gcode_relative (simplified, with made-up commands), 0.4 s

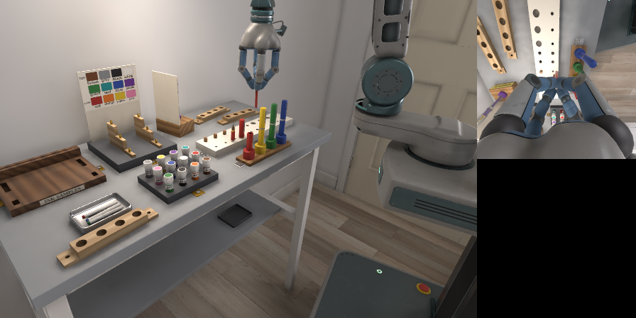R 545 60 179, 0 0 -100, -52 85 0, 1, tips 0 -9 157, 9 0 157, 0 11 158, -11 0 158. Base. Camera 173 850 408, 41 -77 -48, -87 -49 4

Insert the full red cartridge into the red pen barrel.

G91 G1 X-6.8 Y100.6 Z-1.2 A0.0 B0.0 C0.0 S0.0
M100 (thumb) -1.0 -0.4 0.7
M100 (middle) 0.0 0.0 -1.0
